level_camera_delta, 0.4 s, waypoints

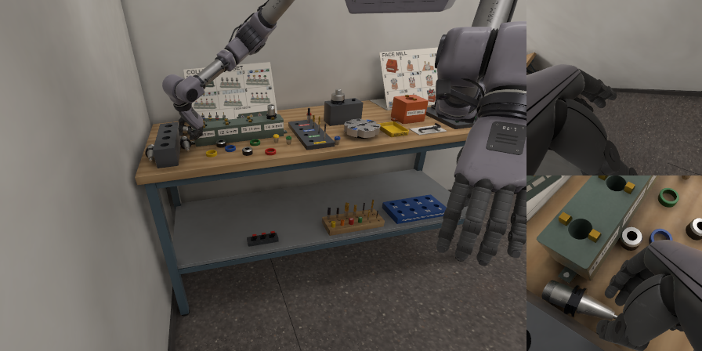R -330 456 1164, -52 84 17, 84 46 29, 27, tips 15 26 124, 22 68 125, 5 67 125, -11 40 66, -27 38 60. L 250 272 332, 0 100 0, 57 0 82, 96, tips 15 12 123, 26 -105 124, 5 -106 125, -16 -106 122, -40 -102 103. Base. Camera 1357, -2 49 87, 100 5 0

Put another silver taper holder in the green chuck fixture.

R497554501t500500500i500500500m500500500r500500500l500499499 L500500500 B500500500
